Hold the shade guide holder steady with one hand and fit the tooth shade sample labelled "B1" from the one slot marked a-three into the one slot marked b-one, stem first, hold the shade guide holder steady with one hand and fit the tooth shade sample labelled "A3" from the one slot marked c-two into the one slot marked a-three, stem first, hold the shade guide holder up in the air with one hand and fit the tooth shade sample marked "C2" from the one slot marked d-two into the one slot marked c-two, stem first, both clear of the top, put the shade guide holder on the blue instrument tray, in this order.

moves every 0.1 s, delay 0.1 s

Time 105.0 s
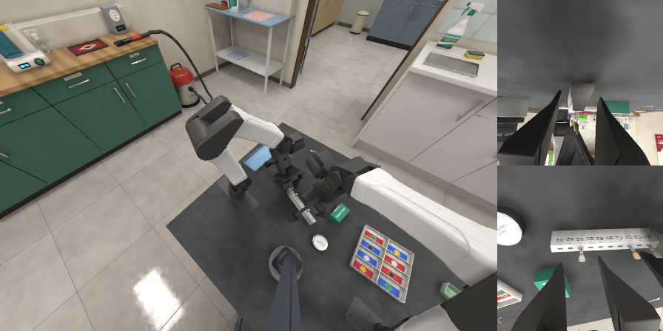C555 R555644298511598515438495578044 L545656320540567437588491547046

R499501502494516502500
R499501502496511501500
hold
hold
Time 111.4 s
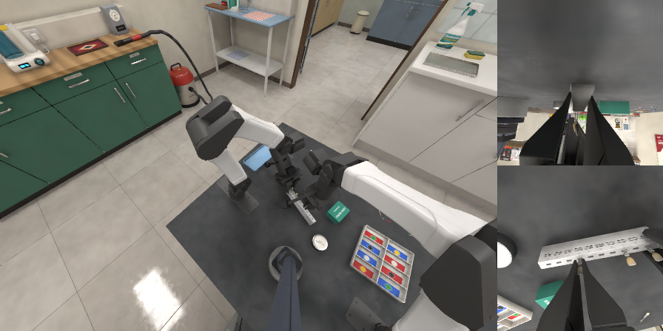C555 R553648301507600507452498588007 L545656320539567437588492547023

R500499501500500500500
R499496501504494500500
R498492502508488499500
R499486502512483498500
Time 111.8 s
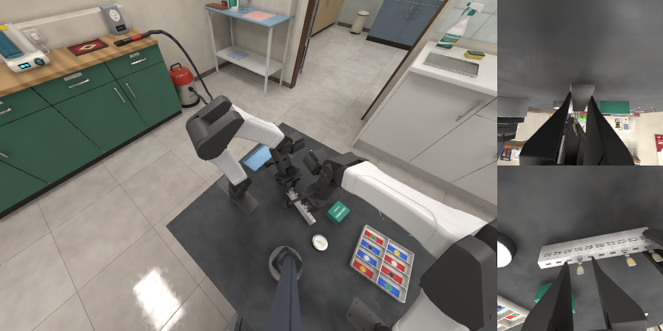C555 R553648301507599508449497586030 L545656320539567437588492547023

R499480501513480497500
R498478501514479498500
R499479502514479498500
R500483501513479498500
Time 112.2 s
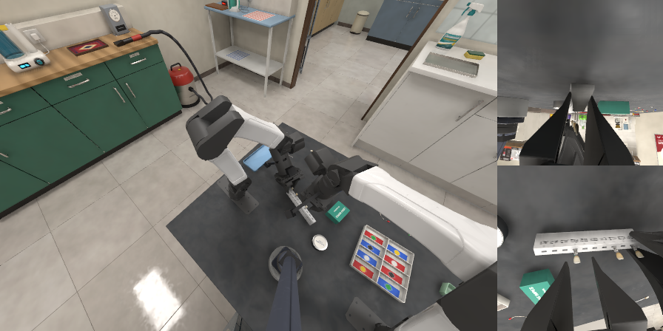C555 R552643302506597524432487572030 L545656320539567437588492547023

R500487501513480497500
R498492500513480498500
R496494499512479499500
R497496500513479499500
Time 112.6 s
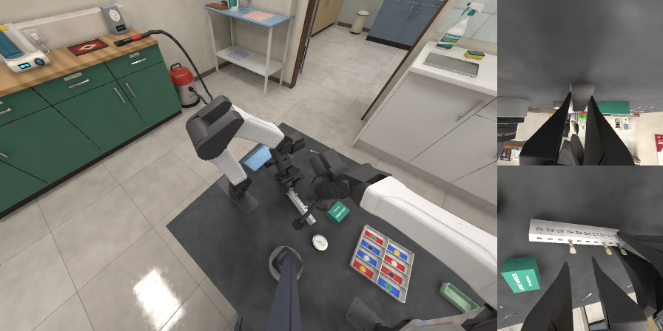C555 R552640302501592538417480551030 L545656320539567437588492547023

R497496501513479498500
R497496503513479498500
R496496505513479498500
R497496508513480498500
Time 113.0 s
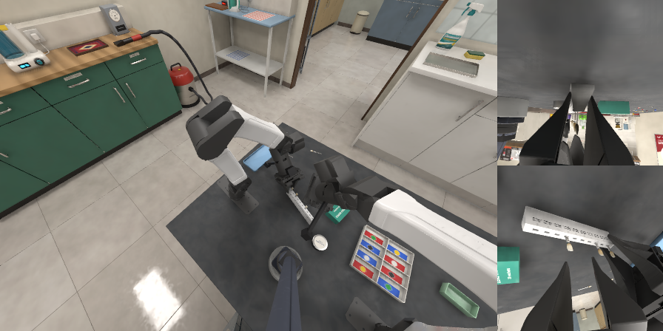C555 R552639303493586550407477527030 L545656320539567437588492547023

R498496510513481498500
R497496511513481498500
R496497512513481498500
R496502513512480498500
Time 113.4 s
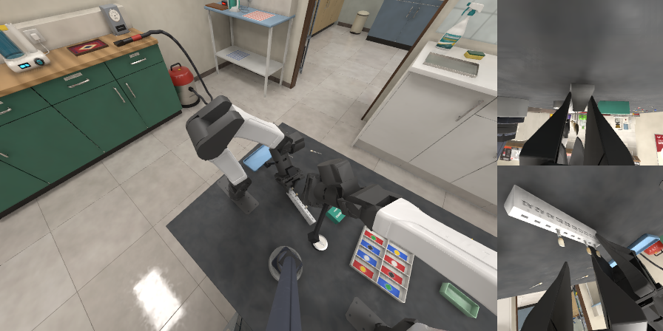C555 R550638307483579559403478502030 L545656320539567437588492547023

R496507513511480497500
R495511512511480497500
R494516512511480497500
R495522510511481498500
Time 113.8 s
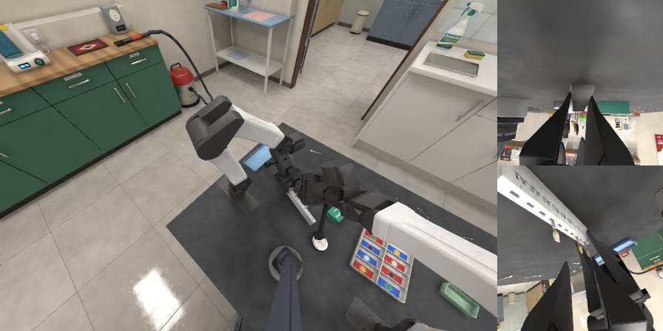C555 R548639311471571565405482476030 L545656320539567437588492547023

R496524507510481498500
R498522504509483498500
R499517503507486498500
R500511502
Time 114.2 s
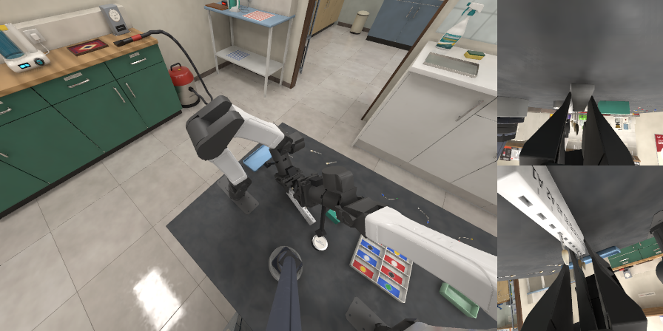C555 R547646314458563565412489455030 L545656320539567437588492547023

R500508501502496499500
hold
hold
R499504498499500500470
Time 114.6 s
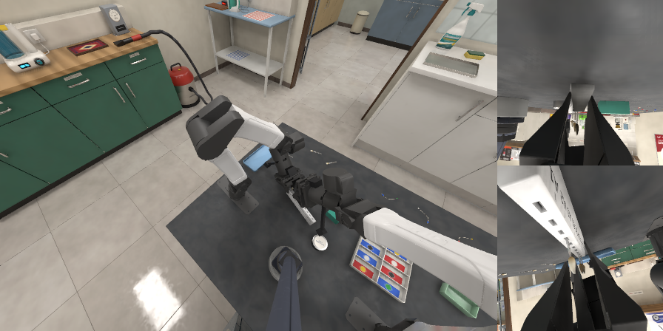C555 R546646315456561566414491450030 L545656320539567437588492547023

R497503498
R497503498
hold
hold
hold
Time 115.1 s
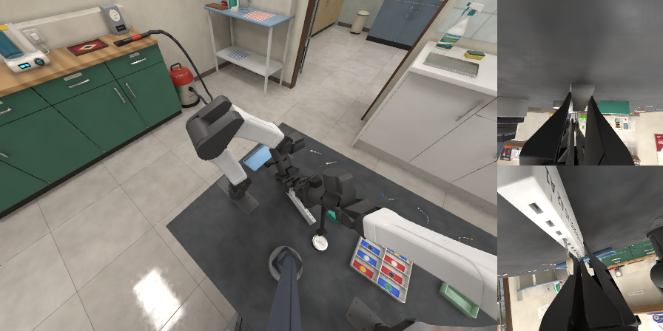C555 R546646314456561566414491450003 L545656320540567437588492547023

hold
R498492501500501500508
R498482503501501501500
R499474504
R500469504502500501508
R500465503503500502500
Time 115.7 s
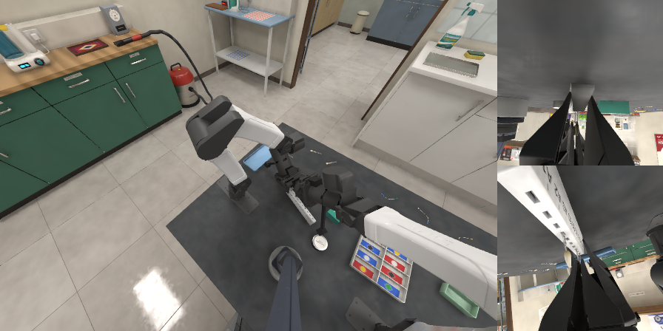C555 R546644315456562565413491451004 L545656320540567437588492547023

R501463500
R506465491504499502500
R511469481504499502500
R516475473505499502500
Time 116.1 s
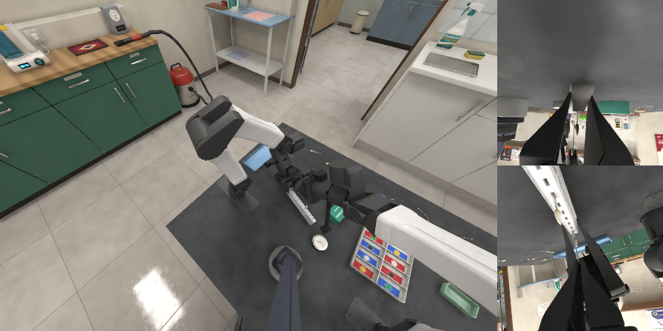C555 R547635314456560566414491451004 L545656320540567437588492547023

R519486466505500501500
R519501464504500501500
R517512467
R511523478500499500500
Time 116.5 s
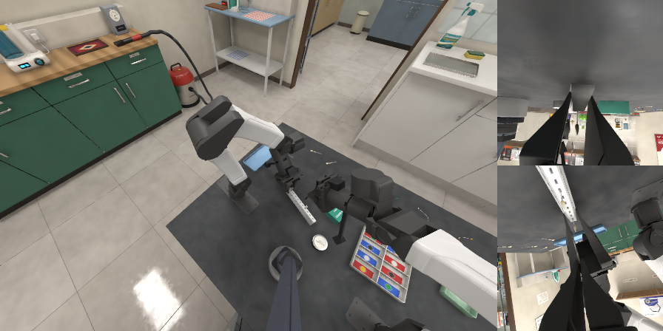C555 R552628304454555570414492450004 L545656320540567437588492547023

R504528489498499499500
R500525496
R499518499500500500500
R500513499
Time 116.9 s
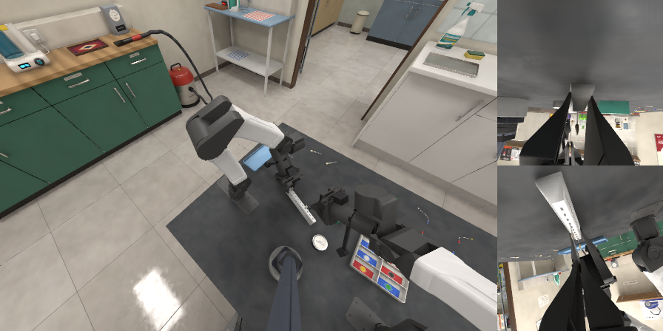C555 R554636299454556569414492450004 L545656320540567437588492547023

hold
hold
hold
R501507500499499498500
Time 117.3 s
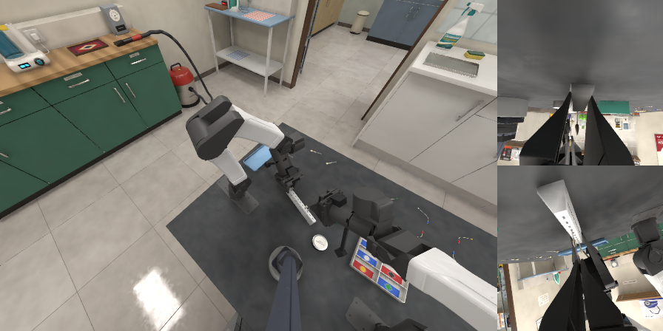C555 R554638299454556569414492450004 L545656320540567437588492547023

R502508500
R501509499498499497500
R501509499498499498500
R502510499
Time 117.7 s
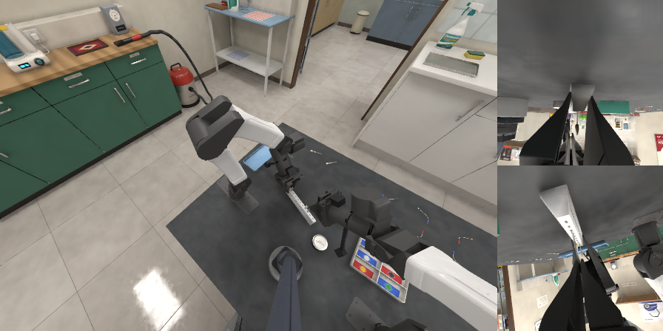C555 R554639299455557568414493449004 L545656320540567437588492547023

R500509499498499499500
R500507499498500499500
hold
R501504500499500499500
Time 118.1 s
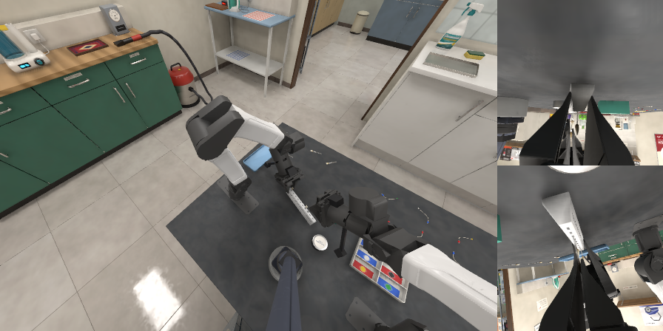C555 R554641298455558567414493449004 L545656320540567437588492547023

hold
R501503500499500499509
R501505500499501500500
R500507499498501500500
R501509499
R503510499498502500500
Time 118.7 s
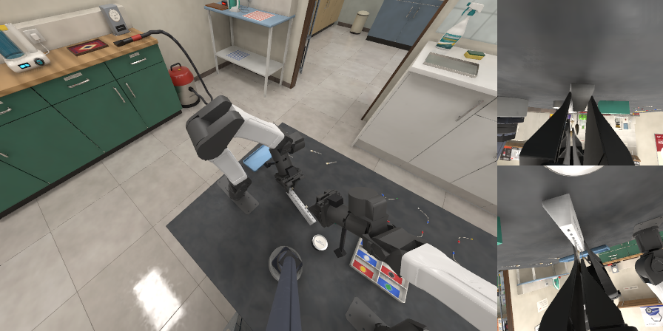C555 R554642299455559567414492449004 L545656320540567437588492547023

R502511498
R502512498498502500500
R502514498497502500500
R502515498
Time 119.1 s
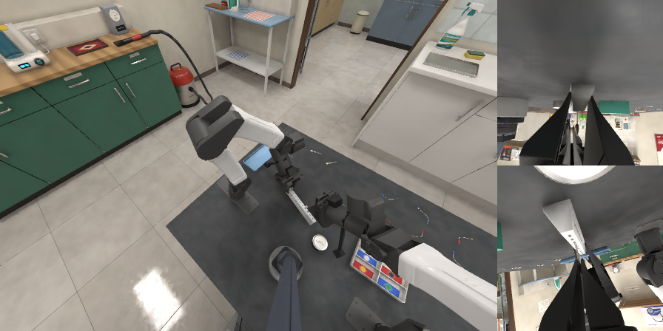C555 R554644299456559567414492450004 L545656320540567437588492547023

R502515498
R502514498497502499500
R502512498
hold
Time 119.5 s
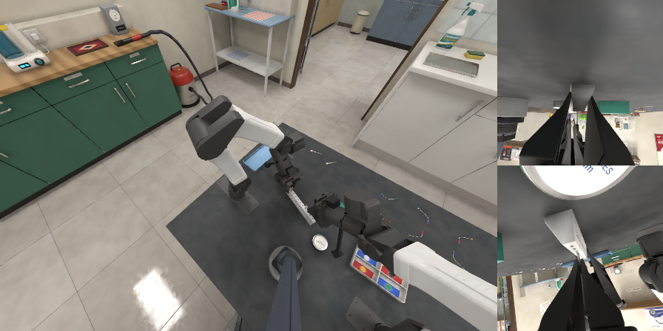C555 R554646299456560567413491451004 L545656320540567437588492547023

hold
hold
R502508497498501500540
R502508497498501500540
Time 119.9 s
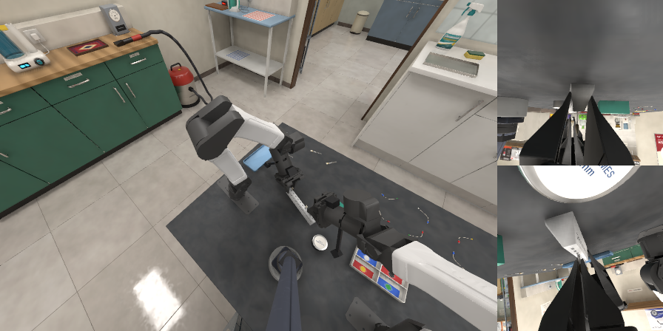C555 R554647299456560567413491451005 L545656320540567437588492547023

R501507497498501499531
hold
hold
hold
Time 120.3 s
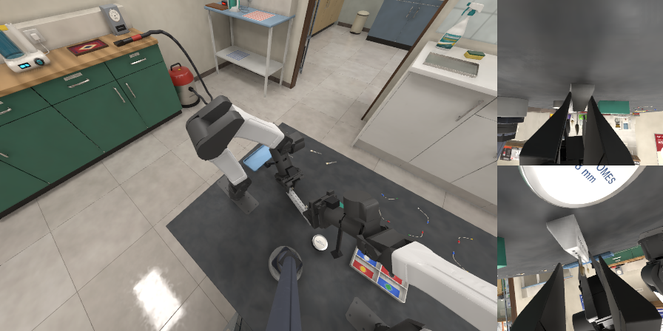C555 R554647299457560567413491452046 L545656320540567437588492547023

R503509496497500498500
R505516491495499494500
R507522486493498489500
R510526483492498487500
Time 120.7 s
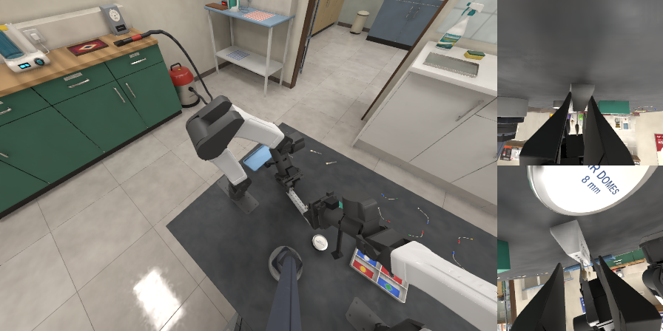C555 R555649297458563565413493451046 L545656320540567437588492547023

R510525483492498487500
R509523486493498488500
R507518489495499491500
R505513492496499494500
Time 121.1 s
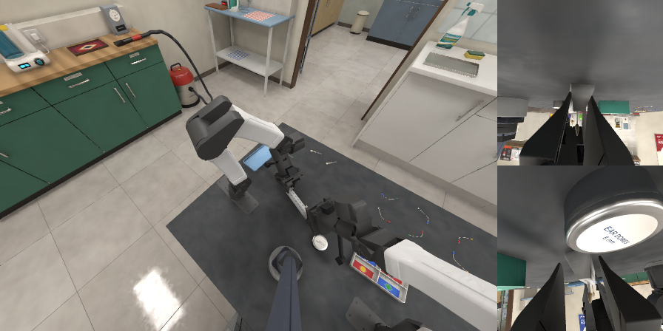C555 R558656293466573560413501450046 L545656320540567437588492547023

hold
hold
R502506494498500498460 L499502500500500500517
R501504494498501499460
R501504494498501499460
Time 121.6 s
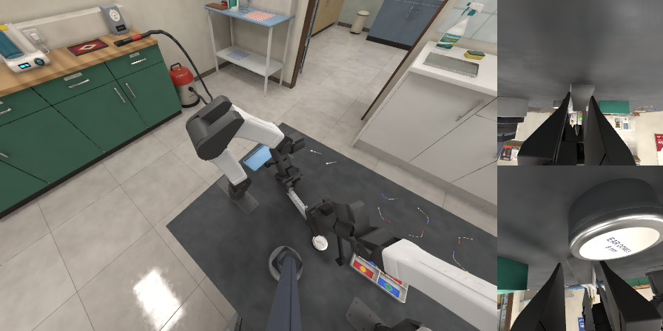C555 R558657293467574559413502450041 L545656320540567437588492547036

L499500499500499500500
L500491499500497502500
R502503495 L502480500501493503500
R501497499500501499500 L503473501502488505500
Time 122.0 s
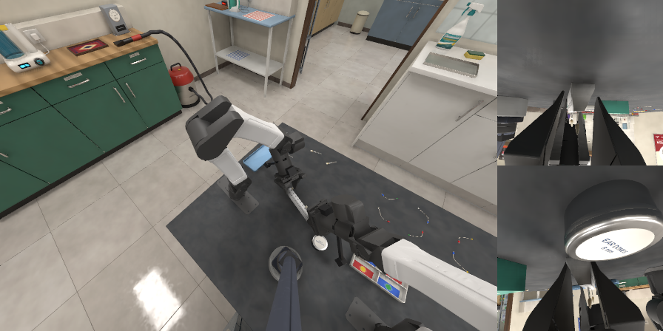C555 R558657293467574559413501450027 L545655320540567437588492548040

R500492502501501500500 L505470502503484506500
R499489503 L505474502503482507500
R499488503 L505480502503480507500
R499486504 L504484501503480508500
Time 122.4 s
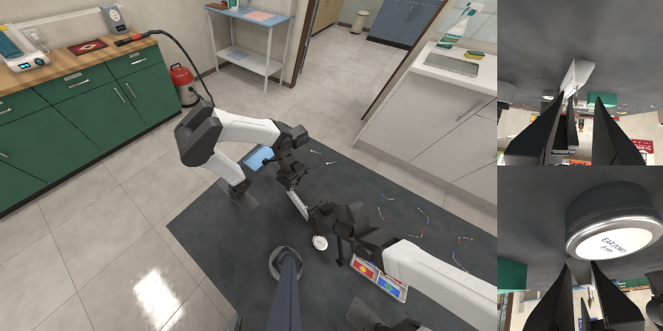C555 R558656292468574559413501450027 L546646320545572447577498563040

R498484504503500501500 L504486501503480508500
R497482505 L503485501502480509500
R498481506 L501485501502480509500
R498481506 L500486501502479510500
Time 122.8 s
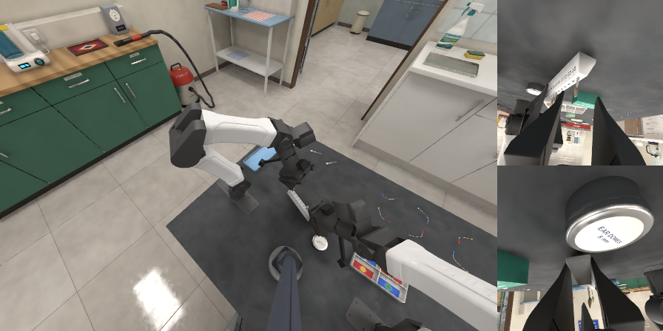C555 R558654292468575558413501450027 L546643320547578458562504578040

R497481505 L500488500502480511500
R498480505 L501487500502480510500
R498480505 L501487500502480510500
R497480505 L500487500502480510500
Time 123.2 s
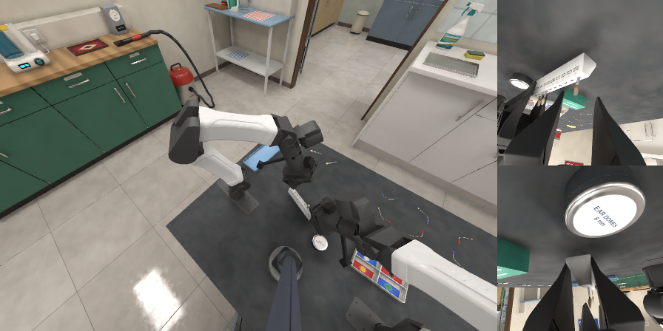C555 R559650292468575558413501450027 L546639320545585472539509592040

R498480505 L500487499502480510500
R498480505 L500486499502480510500
R498480504 L500486499502480510500
R497480504 L500487499502479510500
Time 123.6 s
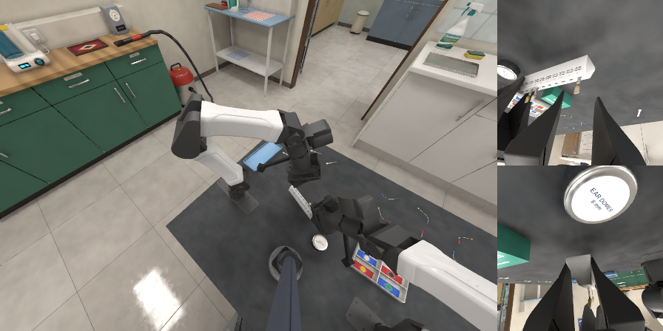C555 R559647292468575558413501450027 L546635320540590485515510598040

R497481504 L500489499503480509500
R497482504 L500490499503480509500
R497483503503501501500 L499491499502480509500
R496483503 L500492499502480509500
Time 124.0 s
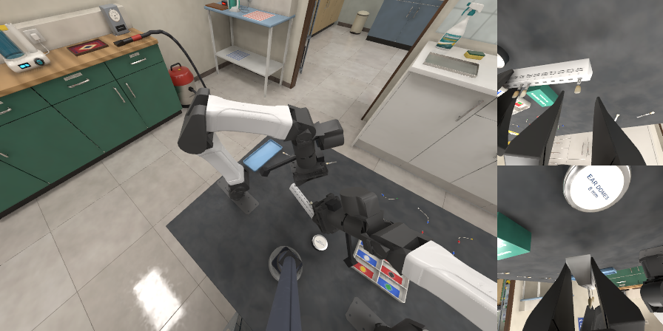C555 R559644292468575558413501450027 L545632320534594495493508599040

R496484503 L500493498502480509500
R497486504504500501500 L500494498502480509500
R497487504 L499495498502480509500
R497488504 L499496499502482508500
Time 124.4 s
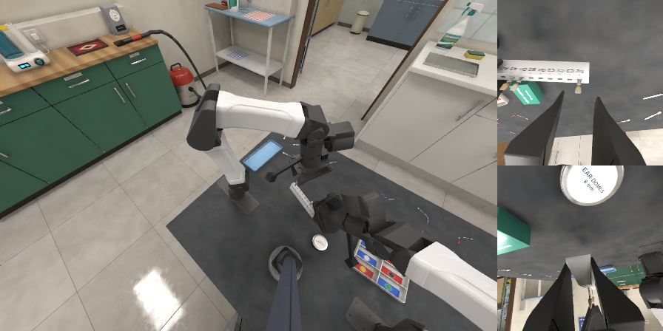C555 R558642291468575559413502451027 L545630319524597504470504595040

R497488504 L500497499502486507500
L501497500501491505500
L501498500
hold
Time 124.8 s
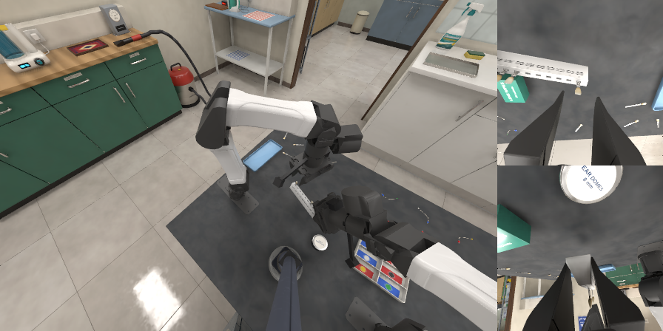C555 R558641291468574559413502451027 L545629319514599508453499588040

hold
L501504500499500500485
L500510500498501500500
L500515499497501501500
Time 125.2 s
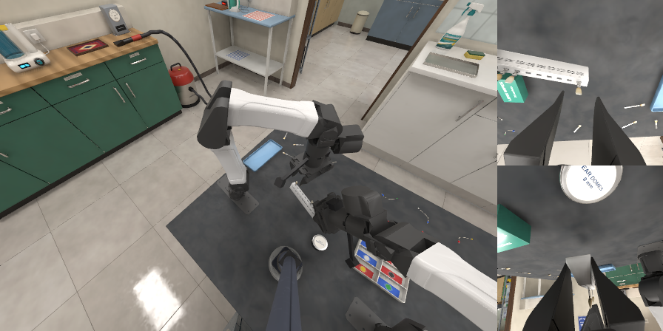C555 R558641291468574559413502451027 L545629319514599508452499588031

L498517499497501502500
hold
L499508500
hold
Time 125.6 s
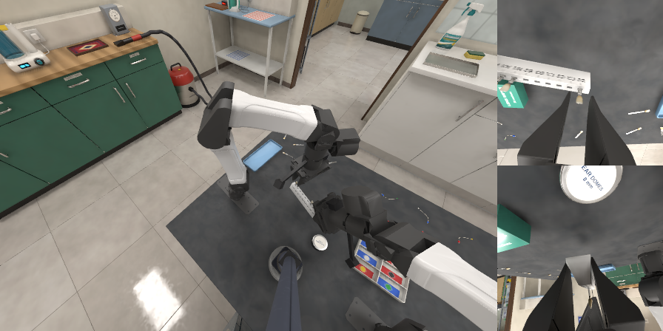C555 R558641291468574559413502451027 L545633319513599505453502588025

L500504500
L500503500499500500497
L502502498
L504500497500500499497
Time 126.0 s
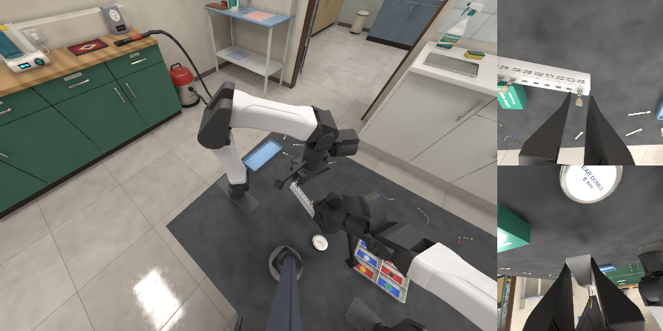C555 R558641291468574559413502451027 L545634319513599505453502588022

hold
L504500498500500499497
hold
L504500499500500499497
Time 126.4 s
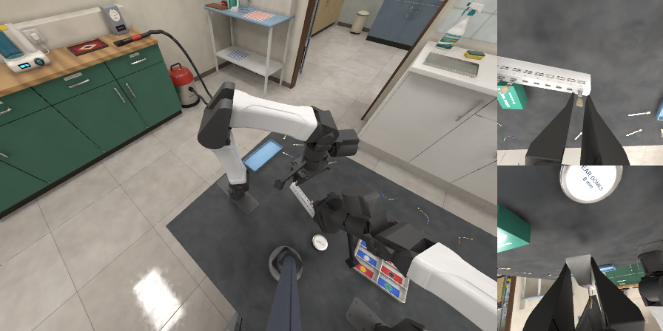C555 R558641291468574559413502451027 L545634318513599505453502588016

hold
L504500499500500499497
hold
L504500499500500499497
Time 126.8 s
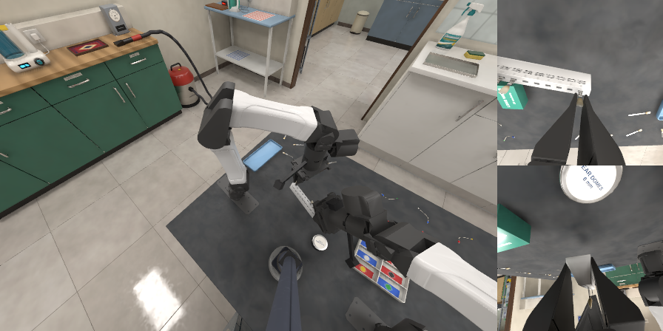C555 R558641291468574559413502451027 L545634318513599505453502588009

hold
L503499499
L502494499500500500500
L500488500500500501500
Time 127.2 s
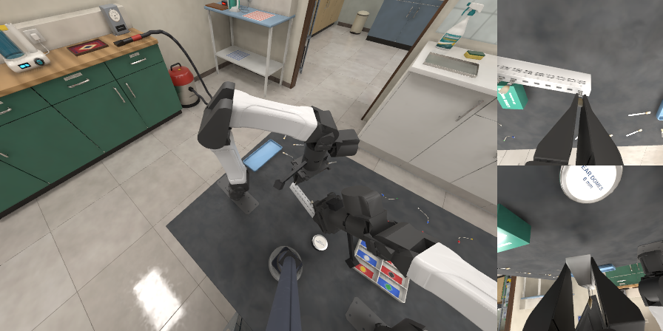C555 R558641291468574559413502451027 L545633318513599505453502588007

L500482501
L500480501
L500478501
L501479499501500499500
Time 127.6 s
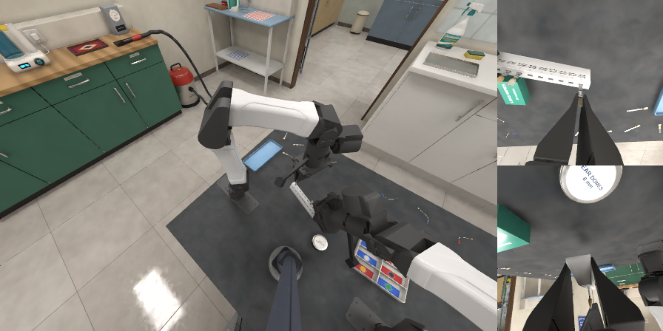C555 R558641291468574559413502451027 L545629319513599505453502588007

L503485493501500497500
L506494487501499495500
L506499484500500495500
L507501486500500494500
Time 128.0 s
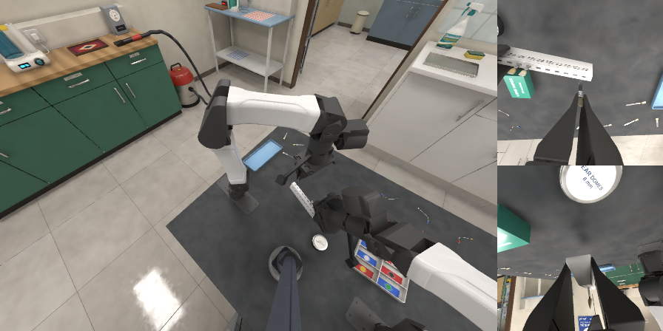C555 R558641291468574559413502451027 L545624317515599506453502588007

L505502491
L502503494
L501502497
hold
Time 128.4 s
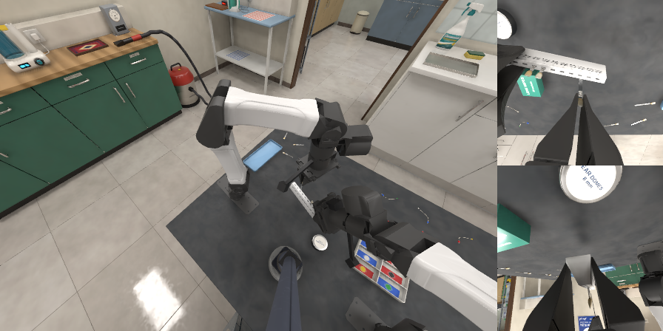C555 R558641291468574559413502451027 L547625313519598505453504588007

L500501499
hold
hold
L500502499500500500500
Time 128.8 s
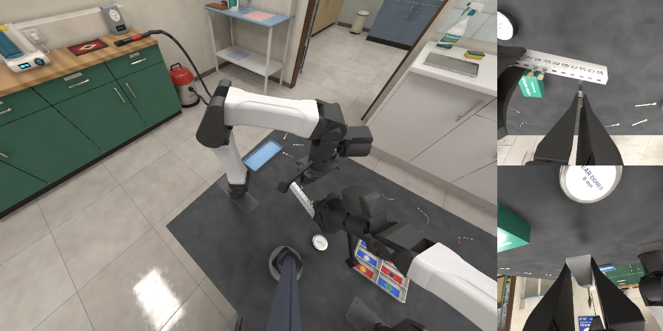C555 R558641291468574559413502451027 L547625312519598505453505588007

L500503499500501501500
L500505499500501503500
L500508499501501504500
L500509499501501504500
L500508499501501504500
L500508499500500504500
